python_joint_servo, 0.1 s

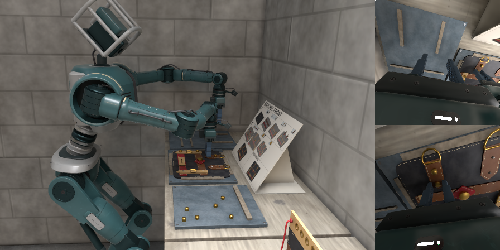R joints 73 1 -83 71 -108 91 68, 473 59 27, 0 0 -100, 1 -100 0, 23. L joints 94 44 -94 77 93 -89 33, 548 279 129, 0 -1 -100, 0 -100 1, 48. Torso joints 321. Base. Camera 289 -1296 539, 6 96 -27, 100 -6 2
right.servo_j([1.279, 0.018, -1.447, 1.241, -1.883, 1.581, 1.193])
right.gripper.move(0.023)
left.servo_j([1.637, 0.764, -1.634, 1.350, 1.625, -1.561, 0.581])
left.gripper.move(0.048)
torso.move(0.321)
base.move(0.000, 0.000, 0.000)

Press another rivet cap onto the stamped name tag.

right.servo_j([1.282, 0.018, -1.445, 1.241, -1.880, 1.584, 1.192])
